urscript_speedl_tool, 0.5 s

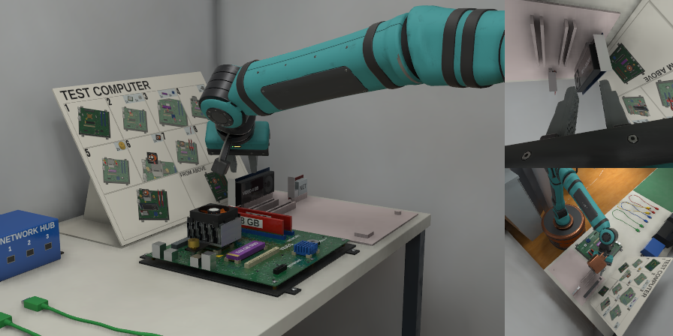R -18 286 1318, 9 68 73, -99 0 12, 28. Camera 388, 0 22 98, 100 1 0

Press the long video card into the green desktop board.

speedl(in_tool([-0.042, 0.027, 0.040, 0.47, 0.01, 0.46]), a=5)
rq_move(191)
